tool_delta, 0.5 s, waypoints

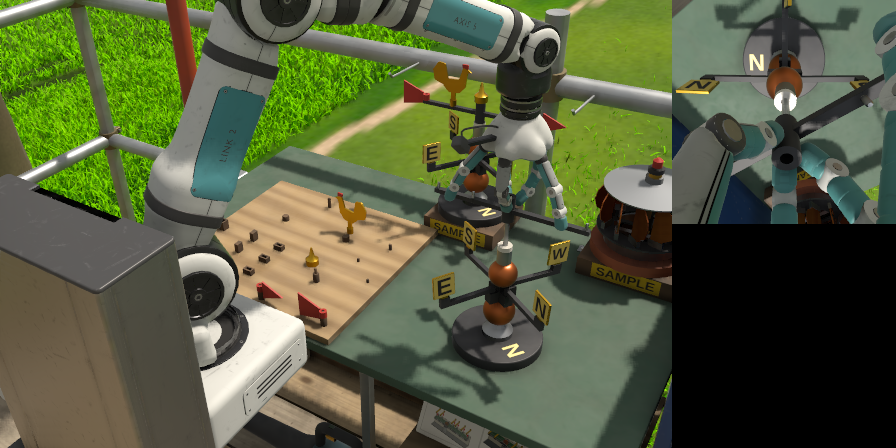R 246 604 987, -1 100 0, 53 0 85, 14, tips 0 -14 147, 89 -29 145, 10 13 146, -8 12 146, -90 -29 145. Base. Camera 901, -3 54 84, 100 5 0

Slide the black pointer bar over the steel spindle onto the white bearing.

R500500509500500500486t500514492i500500500m494488493r505491495l500500500 B500500500
